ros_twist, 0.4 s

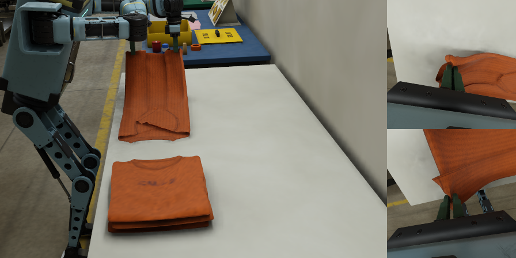R 326 139 981, 0 1 -100, 0 -100 -1, 8. L 525 137 983, 1 -1 -100, 1 -100 1, 3. Base. Camera 528 -2080 1584, 3 91 -41, 100 -4 -3

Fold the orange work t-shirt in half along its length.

right_twist: {linear: {x: 0.000, y: 0.009, z: 0.083}, angular: {x: 0.00, y: 0.00, z: 0.00}}
right_gripper: {position: 0.007}
left_twist: {linear: {x: -0.002, y: 0.007, z: 0.082}, angular: {x: 0.00, y: 0.00, z: 0.00}}
left_gripper: {position: 0.001}
cmd_vel: {linear: {x: 0.000, y: 0.000}, angular: {z: 0.000}}
